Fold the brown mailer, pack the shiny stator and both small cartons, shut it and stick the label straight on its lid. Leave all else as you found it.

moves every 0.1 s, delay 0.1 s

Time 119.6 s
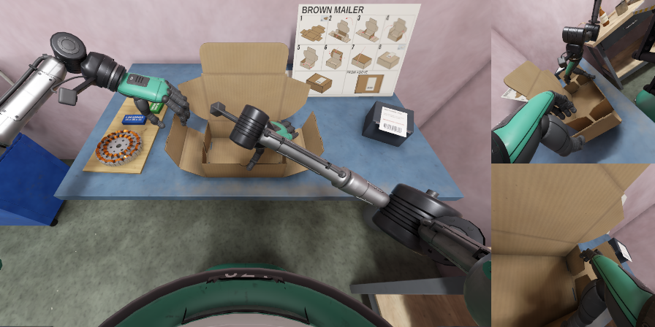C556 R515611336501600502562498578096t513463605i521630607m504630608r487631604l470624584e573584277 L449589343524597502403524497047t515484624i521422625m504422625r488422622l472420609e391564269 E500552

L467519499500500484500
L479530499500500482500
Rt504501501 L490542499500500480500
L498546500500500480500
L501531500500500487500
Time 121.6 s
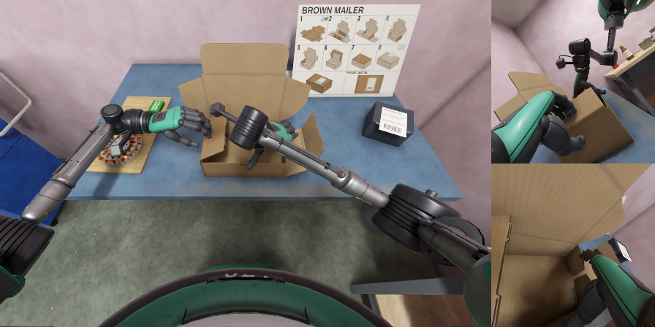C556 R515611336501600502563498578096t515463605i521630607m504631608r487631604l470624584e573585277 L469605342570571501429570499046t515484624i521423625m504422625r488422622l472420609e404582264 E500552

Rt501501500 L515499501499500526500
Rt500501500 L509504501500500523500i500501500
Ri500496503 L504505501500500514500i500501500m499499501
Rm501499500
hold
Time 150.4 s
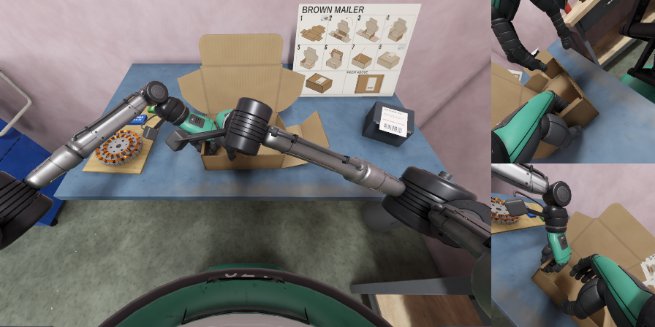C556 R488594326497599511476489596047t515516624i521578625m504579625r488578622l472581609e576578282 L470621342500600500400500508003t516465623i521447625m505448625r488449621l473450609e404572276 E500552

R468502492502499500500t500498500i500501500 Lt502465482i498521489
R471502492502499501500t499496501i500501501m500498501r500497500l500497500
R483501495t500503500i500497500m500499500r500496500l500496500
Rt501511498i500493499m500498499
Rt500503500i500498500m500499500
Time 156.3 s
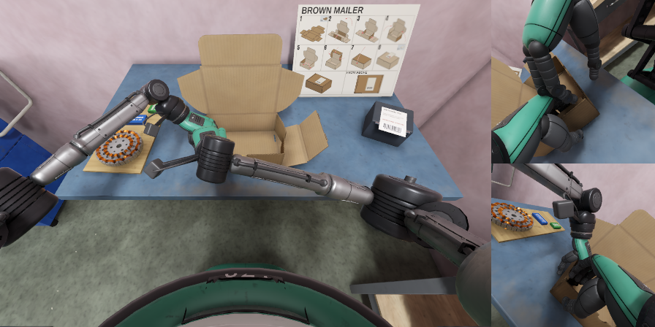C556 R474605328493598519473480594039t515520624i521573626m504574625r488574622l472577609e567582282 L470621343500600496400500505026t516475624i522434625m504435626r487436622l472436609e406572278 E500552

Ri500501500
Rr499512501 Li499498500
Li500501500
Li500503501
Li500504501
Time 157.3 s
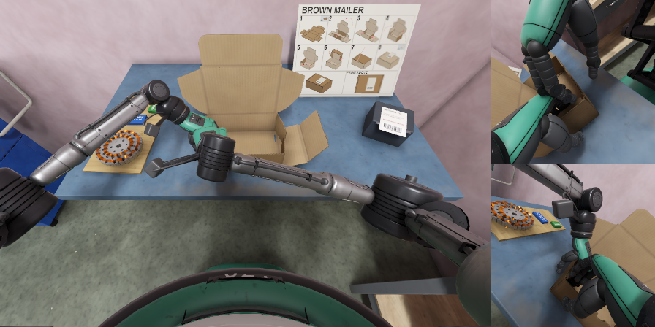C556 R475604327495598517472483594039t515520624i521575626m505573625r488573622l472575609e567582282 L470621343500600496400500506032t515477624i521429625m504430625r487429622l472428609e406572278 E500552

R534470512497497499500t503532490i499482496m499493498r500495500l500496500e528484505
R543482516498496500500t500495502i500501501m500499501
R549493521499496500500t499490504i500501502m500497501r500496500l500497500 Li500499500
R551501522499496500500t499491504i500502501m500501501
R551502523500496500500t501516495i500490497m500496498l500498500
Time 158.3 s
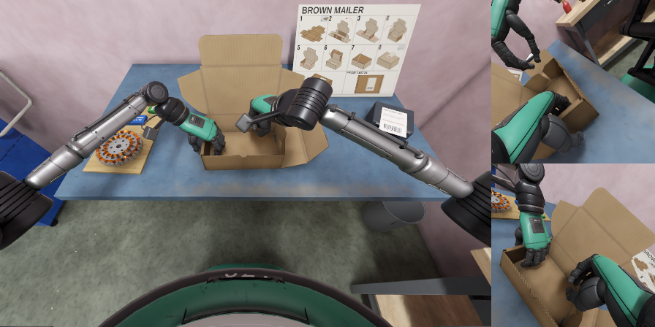C556 R509595341494599513462486592013t515535623i521562625m504564625r487565622l472567609e596572276 L470621342500600500400500508032t515477624i521430625m504430625r487429622l472428609e404572276 E500552

hold
Rt500503500i500497500m500496500r500496500l500496500 L500496512500494500500
Rt500505500i500495500m500495500r500494500l500495500 L499490522500489500500
Rm500495500l500495500 L498477517500491500500e499489509
R502500501t500504500i500495500m500495500r500494500l500495500 L499464506
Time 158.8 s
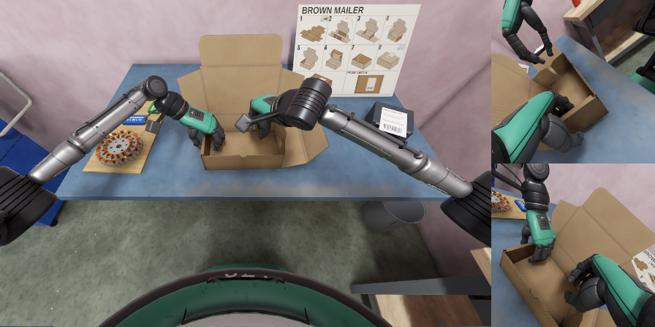C556 R509595341494599513463486592014t515533624i521561625m504561625r487561622l472564609e596572276 L470618348500600499400500498032t515477624i521430625m504430625r487429622l472428609e406572278 E500552

R510500507t500503500i500495500m500495500r500494500l500495500 L499458501
R520501513t500503500i500495500m500495500r500494500l501494500 L500459500t500503500i500497500m500497500r500497500l500497500
R524502516500499500500t500504500i500495500m500494500r500494500l501494500 L503470502t500508500i500492500m500491500r500491500l501492500
R525502517t500504500i500495500m500495500l500495500e514489495 L508483504t500503500i500498500m500497500r500497500l500497500
R525501518500499500500t500504500i500495500 L522494509t500506500i500495500m500494500r500494500l500494500
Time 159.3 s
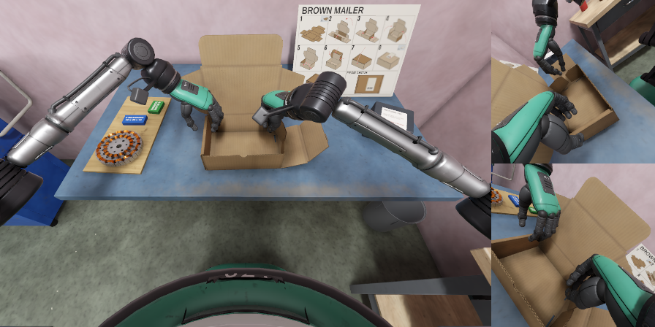C556 R517596347495599513462486591001t515538624i521554626m504553626r487553622l473555609e600570274 L470599349500600500400500496041t515481624i521425625m504425626r487424622l473422609e403565281 E500552

R524501517t500504500 L534502511t500509500i500491500m500492500r500492500l500494500
R524502516500499500500t500502500i500498499 L533513510t500510500i500489500m500490500r500490500l501492500
R525502516t501510496i500493497m500497498 L524523508
R523502516t503523490i499487494m500493496 L512532504
R520505514500499500500t502516494i499491497m500495498 L503537500501500500500l499498500
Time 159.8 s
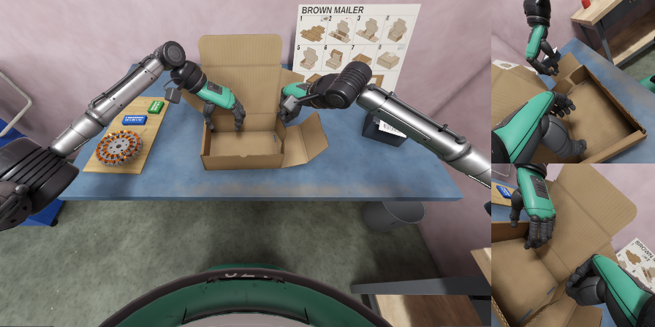C556 R530596356495599513461486591000t515542624i521551625m504550625r487551622l472553609e605565271 L484605354500600499400500497061t515491624i521415625m504415626r487414622l473414609e414566288 E500552

R515511510t501505499i499496499m500499500 L499539499l499498500
R511515506t501500500i499497499m500500501 L500537499
R506511502i500497499 L500528500
Rt500501499i500498499 L500519500
Rt500502499i500498499m500500499 L500515500
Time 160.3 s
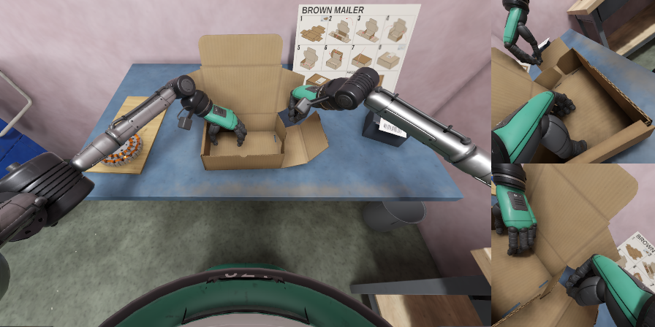C556 R537602360494599513460486590000t515542624i522551626m504549625r487551622l472553609e607565269 L485623354500600500400500496062t515492624i521414625m504415625r487414622l472412609e418572285 E500552

L499518499
L498519499m500497500
Rt501503499 Lm500496501
R500502504 Li499498501
Lt501498501m499496501
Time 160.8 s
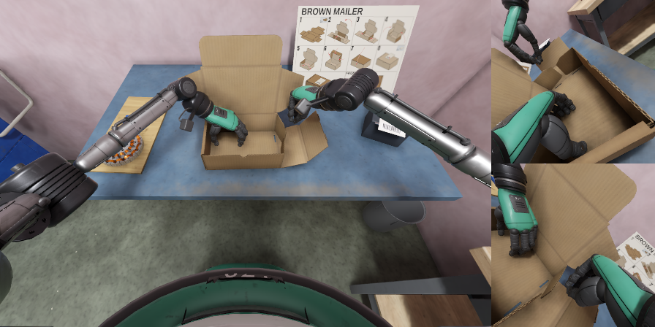C556 R536601360494599513460486590000t514542624i522551626m504550625r487551622l472553609e607565270 L485624356501600501400501496062t515493624i522416625m504416625r487414622l472412609e419573286 E500552

Ri499497499
Lm499495501
R500501504 Li499497500
R500501505 Lt501497500
R500501505 Lm500496501
Li499496500
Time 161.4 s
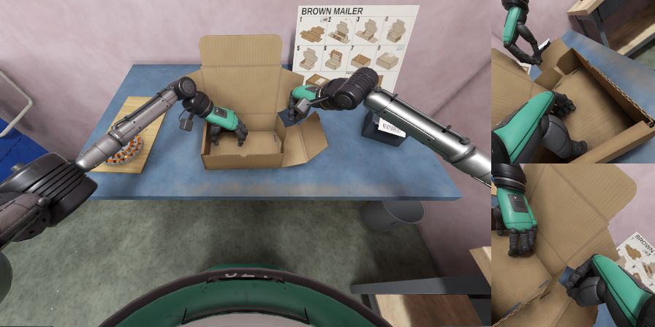C556 R537601361494599513460486590000t515542624i521551626m504550625r487551622l472553609e607565271 L485624355501600501400501497063t515493624i521416625m504415625r487414622l472412609e419573287 E500552

hold
hold
R500518501
R498532499
R492526498 Lt501497501
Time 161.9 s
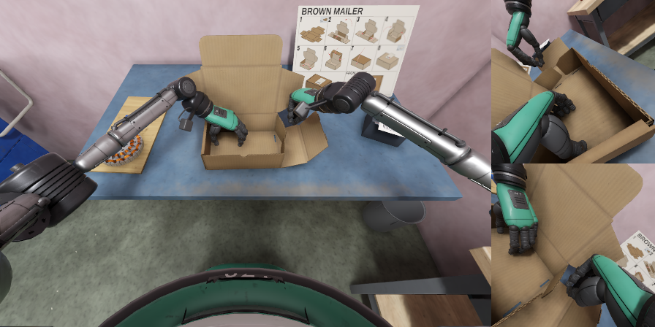C556 R536606361494599513460486590000t515542624i521551626m504550625r487551622l472553609e607566270 L485624356502600501400502497063t515492624i521415625m504414625r487414622l472412609e419573287 E500552

R485511498
R481503497502500501500 Lm500497502
R481502498504500502500 Lt502497501i498496501
R481503501507501503500
R480504504511502505500 Li498496500
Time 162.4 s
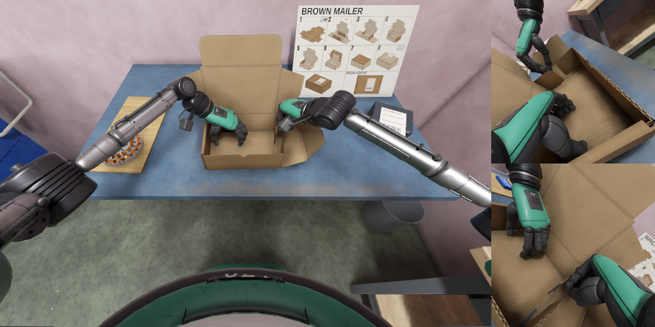C556 R528610358492598518460481590000t515542624i521551626m504550625r487551622l472553609e603571270 L485624356501600501400501497062t515492625i521415626m504414625r487414622l472412609e419573287 E500552

R481505507516503507500i500498499 Lt501499500i499496500m500498501
R482505508519504508500 Lt501494500i500501500m500502500
R484506509520507508500e481532478 Lt501486499i501507500m500504500
R486507511520510507500e471536476 Lt501479498i500510499m500505499e500502499
R489508511517512505500t500502499e465535476 Lt501481498
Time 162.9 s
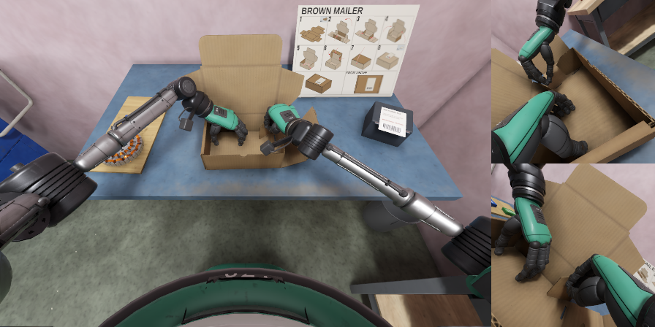C556 R519611362484588545471452583000t515542624i521551625m504550625r487551622l472553609e597583262 L485623356502600501400502497063t515493625i520414626m504415625r487414622l472412609e419573286 E500552

R492507510513512503500e464529480 Lt501483499i500508500m500503500
R495505508508508501500e473519487 Lt500486499i500508500m500499500
R498504506504504500500e485509493 Lt500491500i500506501
Lt500494500i500505500m500497500
R501502503 Lt500496500i500504500
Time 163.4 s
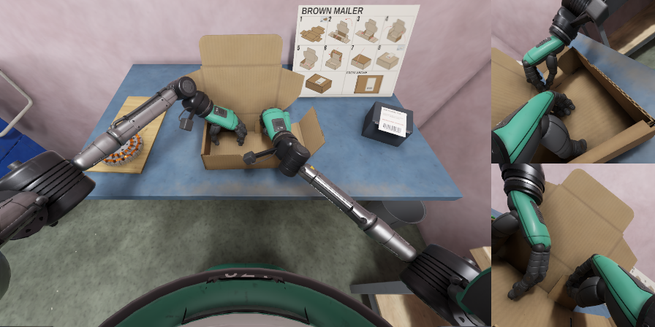C556 R515613366488576565486434574000t514541623i521551625m504549624r487551622l472553609e582595254 L485623356501600501400501496060t515491624i521413625m504419625r487414622l472412609e419572287 E500552

R503500500495497499500 Lt500497500
R506498497489493498500i500497499 Li500503501m500498501
R507497496487491497500 Lt500498501i500502501
R508497496487491497500
R510497496486492496500 Lt500498500
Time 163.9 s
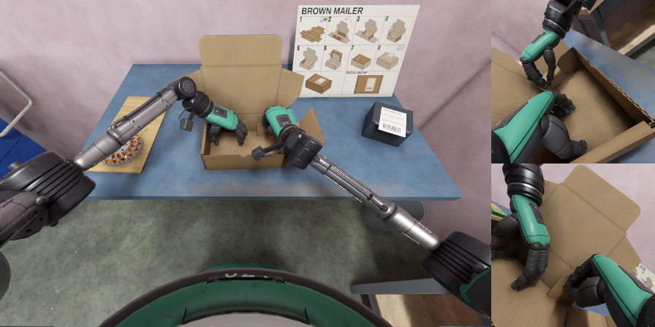C556 R517612364486583555479444580000t514541623i522551625m504549624r487551622l472553609e590589258 L485624356501600501400501496061t515492624i521414625m504417625r487414622l472412609e419572287 E500552

R511498497484493495500t501504499i499497499 Lt500499500
R512498498483494494500
R513497498484494494500t501503500
R516498498485495494500t501503500
R520499500486497495500i500497499
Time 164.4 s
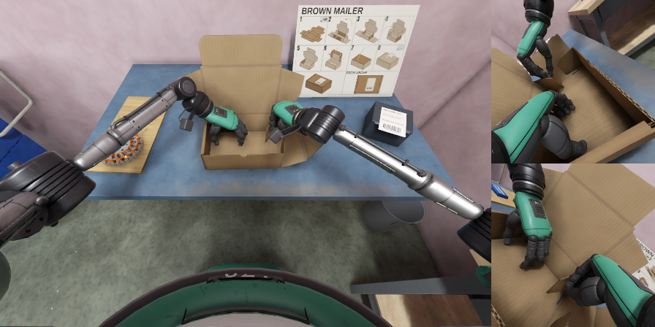C556 R524611359490596526463472588000t514542624i521551625m504550625r487551622l472553609e601576267 L486624356502600501400502496061t515492624i521414625m504417625r487414622l472412609e419572287 E500552

R520499503490498496500t501503499
R517495506494499497500i500497499
R513478508497496499500
R509462508498493500500 Lm500497500
R504472506499495500500 Li500501500
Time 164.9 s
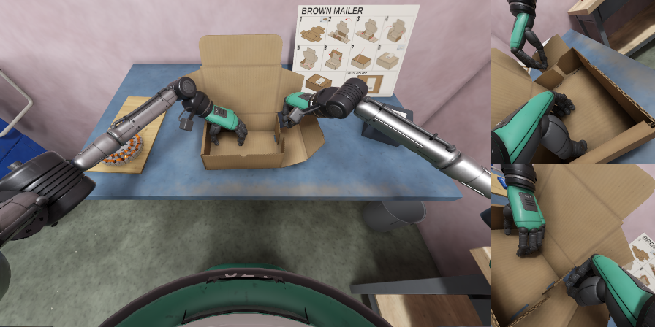C556 R533603360493599513456485589000t514542624i522551626m504550625r487551622l472553609e605568270 L486624356502600501400502496061t515492624i521414625m504417625r487414622l472412609e419572287 E500552

R501491504
hold
hold
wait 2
R499503503e501497501
hold
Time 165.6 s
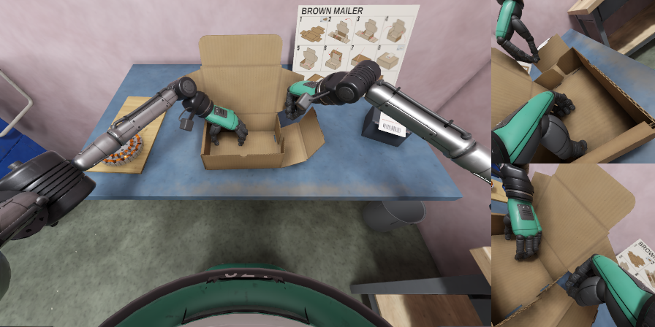C556 R534598360493599513454486587000t514542624i522551626m504550625r487551622l472553609e606565272 L486624356501600501400501496062t515492624i521414625m504416624r487414622l472412609e419572287 E500552

hold
hold
R499498498500491500500t501502499i499498499
R499495494500482500500t500495500i500505501m500506501r500507501l499506501
R499494493499478500500t500483501i501516501m500514501r500514501l499515501
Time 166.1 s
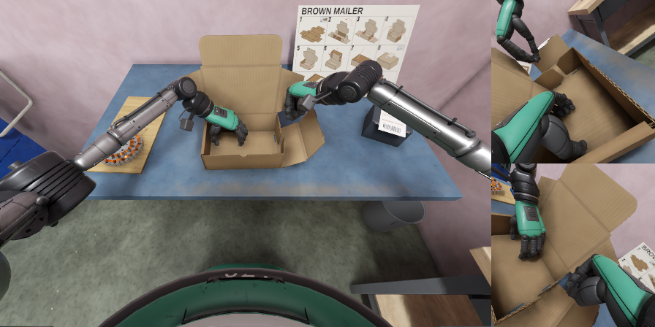C556 R534598359492599512446485583000t514542624i521551625m504550625r487551622l472553609e607563272 L486624356501600501400501496062t515492624i521414625m504416624r487414622l472412609e419572287 E500552

R498495494499477500500t500475501i501522501m500525501r500524500l500524500
R499496496499475500500i499521499m500519500r500520499l501517500
R500498498499473499500m500515500r500512499l501510499
R500499499499472499500i499506499r500506499l501506499
R500498499499472499500
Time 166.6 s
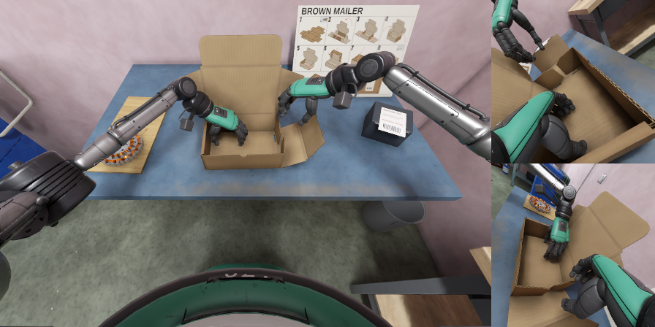C556 R533595355489599507414487550044t514517625i521576625m504576626r487576622l472576610e608560273 L486624356501600501400501496062t515492624i521414625m504416624r487414622l472412609e419572287 E500552

R501498499499472499500
R504499499499474500500
R513500499499479502500
R524500500499484504500
R537500502499491507500
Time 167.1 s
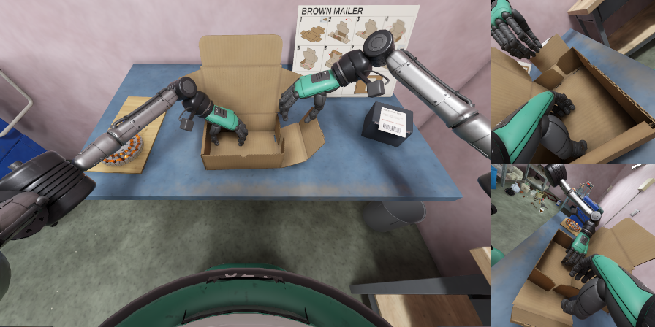C556 R537593353486599501401486506047t514516624i521577625m504578626r487578621l472580609e602560279 L486624356501600501400501496062t515492624i521414625m504416624r487414622l472412609e419572287 E500552

R547501502499496510500
R551503502500499511500
R547508502499500513500
R535520502499500515500
R521533502499500518500
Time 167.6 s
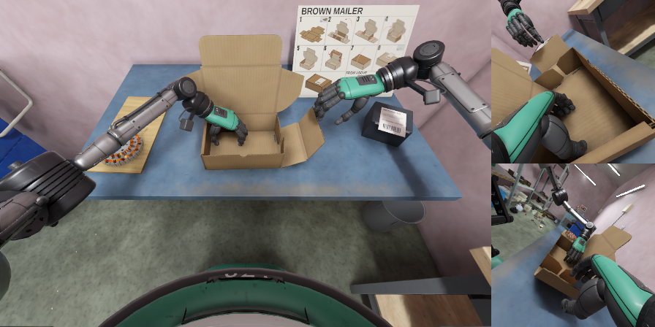C556 R561595352465594501406465500047t514516624i521577625m504578626r487578621l472580609e606561274 L485624356501600501400501496062t515492624i521414625m504416624r487414622l472412609e419572287 E500552

R508545501499500520500
R500549501499500520500
R497534501499500513500
R497513502
hold
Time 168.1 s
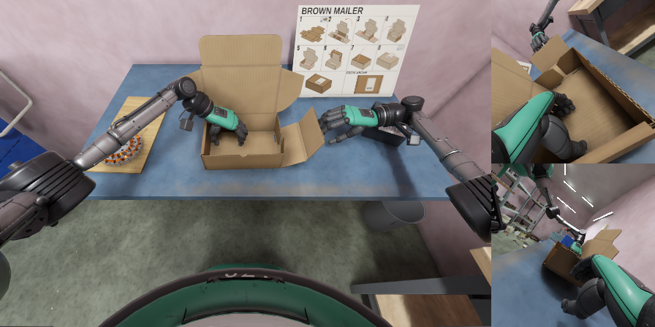C556 R563613352437578500422437500047t514516624i521577625m504578626r487578621l472580609e596570278 L486624355501600501400501496062t515492624i521414625m504416624r487414622l472412609e419572287 E500552

R500501502500500499500
R499503502500500499500
R492509503500500498500
R485513503500500497500e499503499
R477504502499500501500e501504496
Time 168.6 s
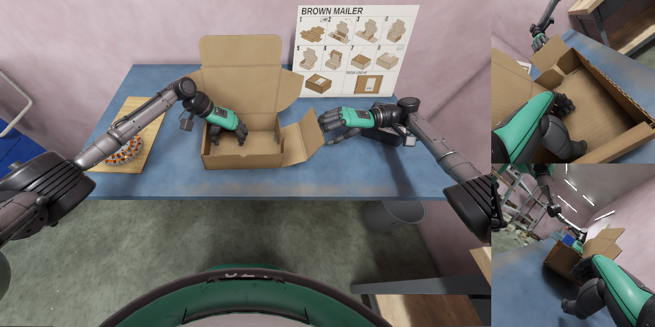C556 R560615352439580500420439500047t514516624i521577625m504578626r487578621l472580609e595571278 L486624356501600501400501496062t515492624i521414625m504416624r487414622l472412609e419572287 E500552

R473490502499500506500
R472485502500500508500
R473485501500500508500
R473488501500500507500
R472491501500500506500
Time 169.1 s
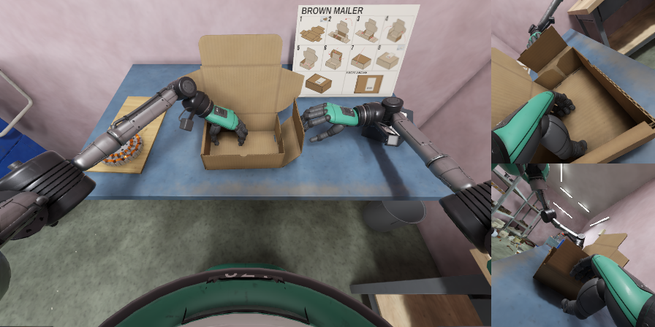C556 R546609351431573500427431500046t514516624i521577625m504578626r487578621l472580609e595574276 L486624356501600501400501496062t515492624i521414625m504416624r487414622l472412609e419572287 E500552

R471495502500500504500
R471497502i500501500
R472497501499501501500
R473496501499501499500i500502500
R475495502500500489500e505494502
